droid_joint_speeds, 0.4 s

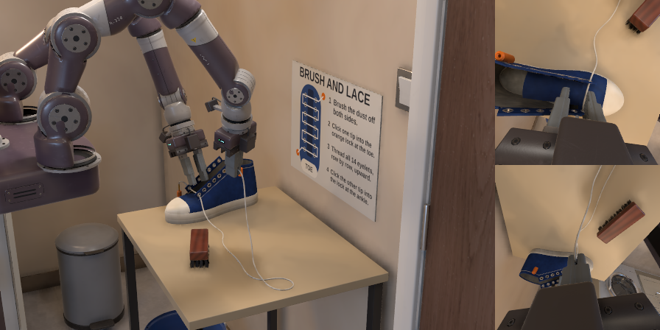R joints 18 13 37 95 31 38 27, 429 -237 205, 10 30 -95, -93 -30 -19, 2. L joints -16 55 -4 111 77 21 -147, 457 -5 101, 10 -39 -92, -100 -4 -8, 26. Torso joints 789. Base. Camera -353 -1557 782, 50 80 -35, 85 -53 -1

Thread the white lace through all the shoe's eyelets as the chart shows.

[-0.34, 0.67, 0.14, -0.45, 0.83, 0.13, 0.13, 1.00, 0.00, 0.00, 0.00, 0.00, 0.01, 0.00, -0.01, 0.72, 0.000, 0.000, 0.000, 0.000]
